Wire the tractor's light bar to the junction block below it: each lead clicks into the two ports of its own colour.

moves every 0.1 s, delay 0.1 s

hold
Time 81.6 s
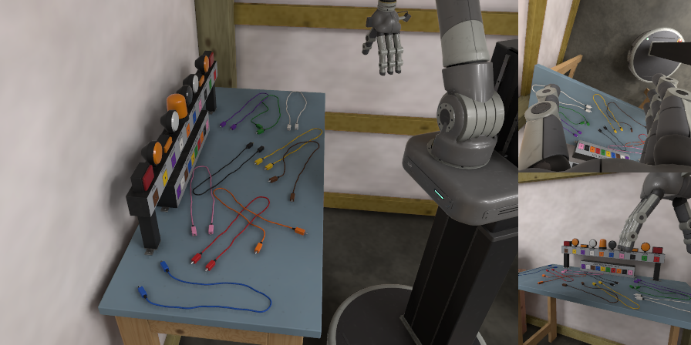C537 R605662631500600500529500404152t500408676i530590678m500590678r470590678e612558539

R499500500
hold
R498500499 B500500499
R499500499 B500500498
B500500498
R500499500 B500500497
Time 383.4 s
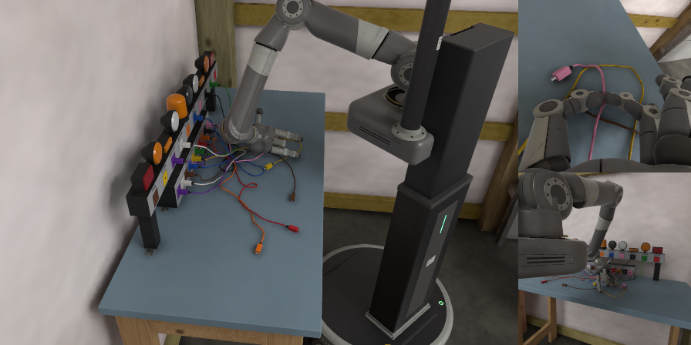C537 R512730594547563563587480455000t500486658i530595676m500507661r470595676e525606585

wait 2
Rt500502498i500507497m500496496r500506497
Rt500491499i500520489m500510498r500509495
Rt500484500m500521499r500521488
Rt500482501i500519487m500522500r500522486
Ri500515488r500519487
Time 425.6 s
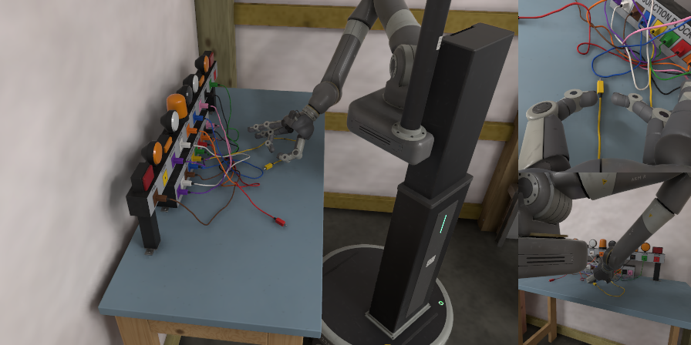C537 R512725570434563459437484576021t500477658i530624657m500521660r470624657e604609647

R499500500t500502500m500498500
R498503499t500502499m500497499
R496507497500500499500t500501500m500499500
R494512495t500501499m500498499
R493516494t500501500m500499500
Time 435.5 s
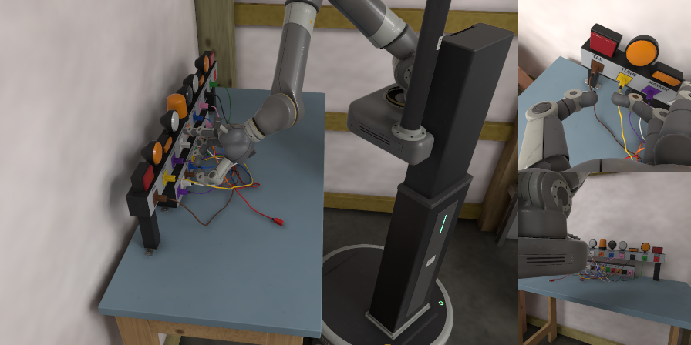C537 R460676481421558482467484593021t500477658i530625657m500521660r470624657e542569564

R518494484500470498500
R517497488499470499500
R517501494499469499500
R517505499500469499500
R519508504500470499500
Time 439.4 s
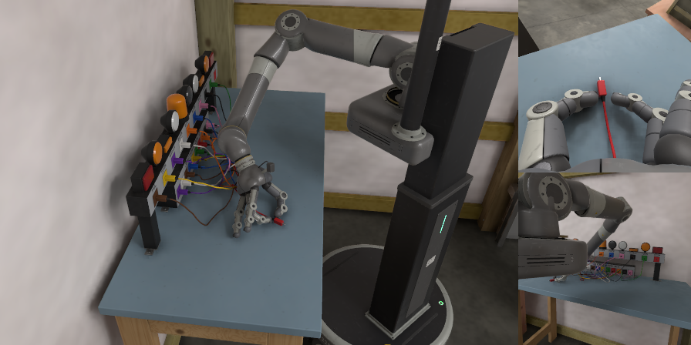C537 R509733495546564439429485431015t500480658i530625657m500518660r470624657e525625597

Rt500504500m500495500
Rt500503500m500495500
Rt500503500m500495500
Rt500504500m500495500
Rt500501499m500497498r500500501
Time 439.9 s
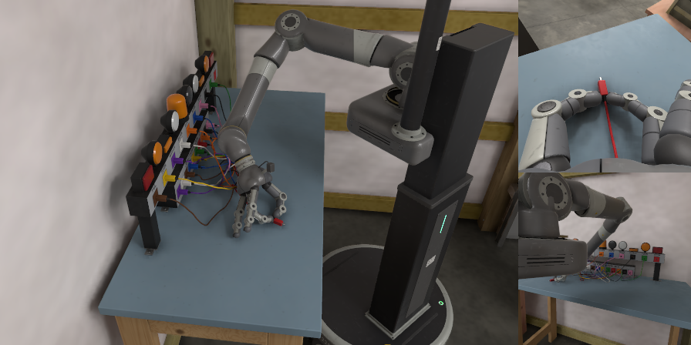C537 R509732495546564439429484431006t500483659i530625657m500513661r470624657e525625598

Rt500504497i500497503m500492495r500497503
Rt500507494i500493506m500486491r500493506
R500498500t500509494i500491508m500485491r500493506
R500494500t500510494i500492507m500484491r500492506
R500488500500503500500i500492506r500492506
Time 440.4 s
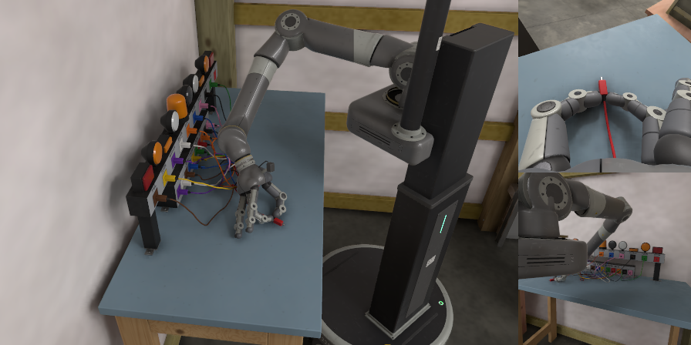C537 R509731495546564439429484431006t500483658i530617664m500512660r470618663e525624598

R501482501500506500500i500492506r500492506
R501481501500507500500i500494504r500492505
R500484500500507500500r500492505
R500491499499504500500r500492505
R500496500i500497502r500492505
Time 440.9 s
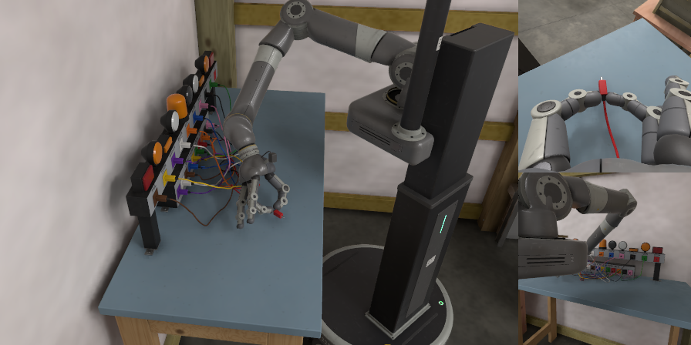C537 R509723495538564434422484439006t500483658i530608670m500512660r470606671e530618603

Ri500495503r500492505
hold
Ri500498501r500496502
R501499503500501500500i500498501
R502496508500503500500
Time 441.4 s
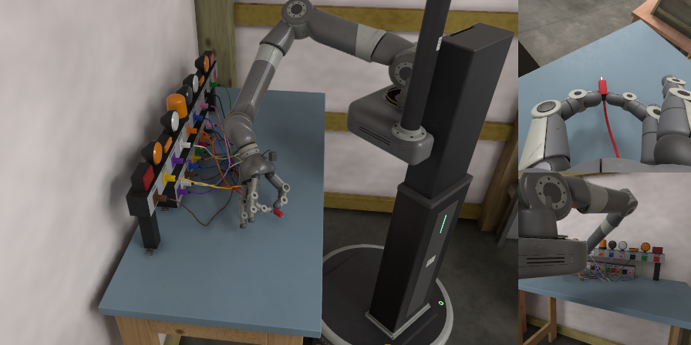C537 R509723496538564433422484440006t500483658i530604673m500512660r470597676e530617604

R504491517500505500500
R507486527500506499500i500498501r500499500
R509481537500508499500
R511478543500510500500
R511478546499513500500i500498501r500498500
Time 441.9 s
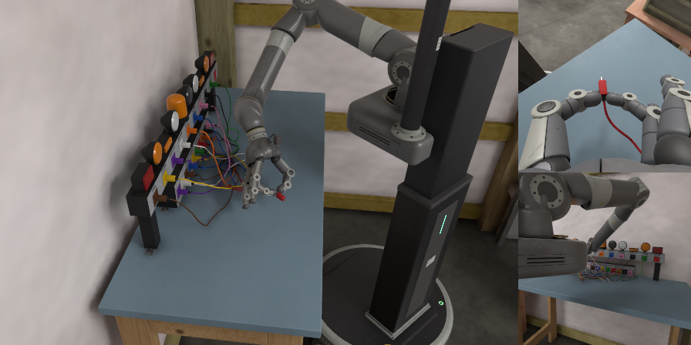C537 R513714512528564429414484452006t500483658i530601674m500512660r470596676e545607618

R508480547499515499500
R504483547500518499500
R501487546500522499500
R498490546499525499500
R496493547499528500500
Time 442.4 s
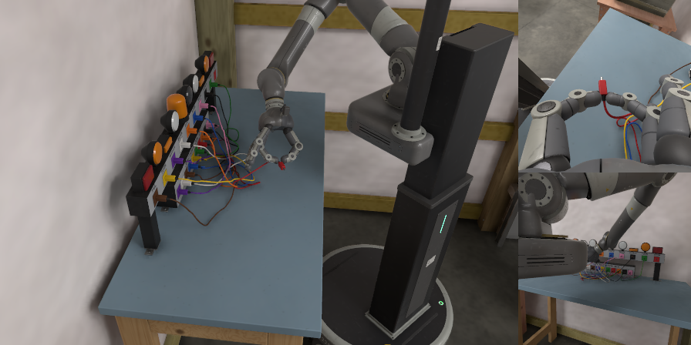C537 R514706538499564423402485489006t500483658i530600674m500512660r470594676e575597635

R494494547500529500500
R494494547500529500500
R494494547500529500500
R495495546500529500500
R495496545500529500500
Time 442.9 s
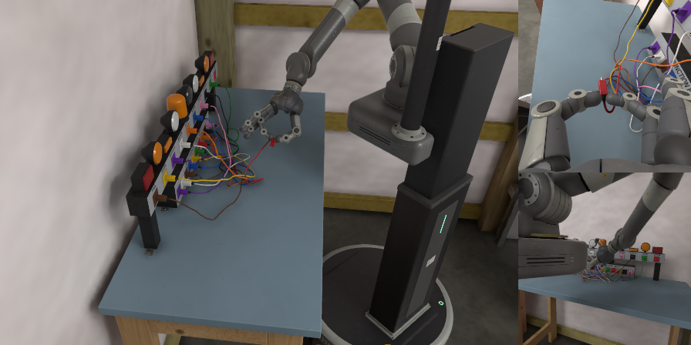C537 R509702565458564436411485543006t500483658i530600674m500512660r470594676e606593641

R494499545500528500500
R494502544500527500500
R494504544501527501500
R495505544501527501500
R495505543500527500500
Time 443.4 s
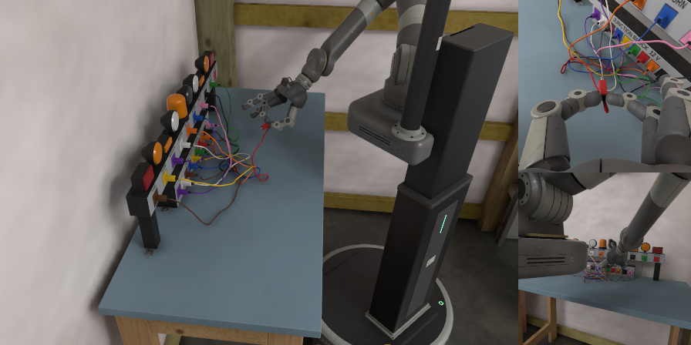C537 R506703591431564466446485583006t500483658i530600674m500512660r470594676e625597642

R495506542500527500500
R494506543501526500500
R493506542501524500500
R492506540501521500500
R491506539501519500500
